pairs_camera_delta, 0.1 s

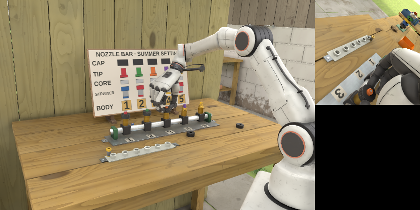R 35 31 1225, -7 96 27, -67 16 -73, 16, tips 24 39 154, 25 91 156, 9 61 104, -14 57 93, -30 56 84. Base. Camera 467, 5 -96 -29

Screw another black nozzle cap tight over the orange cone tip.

position x=+3 y=-1 z=+1 rotation rx=-1.1 ry=+20.1 rz=+6.0 grip=-16 thumb thumb_x=+1 thumb_y=+8 thumb_z=-2 index index_x=+1 index_y=-6 index_z=-2 middle middle_x=+0 middle_y=+0 middle_z=-5 ring ring_x=+0 ring_y=+0 ring_z=-4 little little_x=+1 little_y=+1 little_z=-4 | base forward=+0 left=+0 turn_left=+0.0
